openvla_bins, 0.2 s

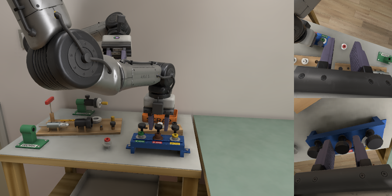R 40 91 698, 0 95 31, 98 6 -17, 38. L -99 -111 673, 3 86 -50, -100 1 -4, 34. Base. Camera 385, 0 -95 -31

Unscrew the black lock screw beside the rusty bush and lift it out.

128 129 128 128 128 128 45 128 128 128 128 128 128 91 128 128 128
